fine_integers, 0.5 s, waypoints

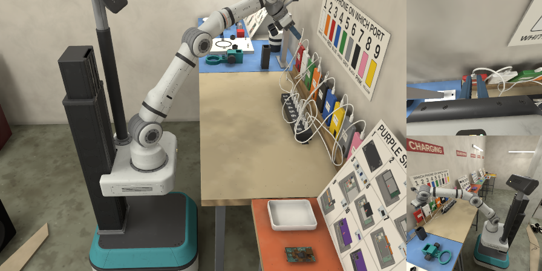R 724 339 206, 67 -2 -74, -1 -100 1, 11. Base. Camera 280 -1175 772, 1 81 -59, 100 -2 -1
72353,33936,20581,29173,-119,11281,1064,0,0,0

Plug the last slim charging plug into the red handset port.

73612,33994,19489,29138,-78,11363,0,4,0,0
